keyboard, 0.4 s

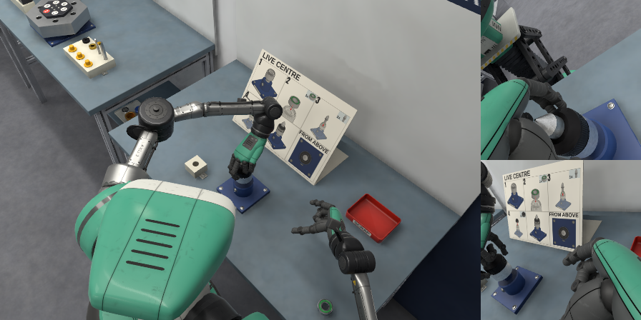R 173 969 572, -69 57 44, 54 1 84, 62, tips 15 -6 124, 15 99 125, 6 44 75, -10 40 66, -21 39 59. L 8 1037 790, 1 100 0, 67 0 74, 62, tips 15 -8 124, 24 -86 125, 6 -85 126, -10 -40 66, -22 -40 59. Base. Camera 1170, 0 78 62, 100 0 0

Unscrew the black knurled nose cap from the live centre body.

L> q1 x13 thumb 0 -9 0 index 0 9 0 middle 0 9 0
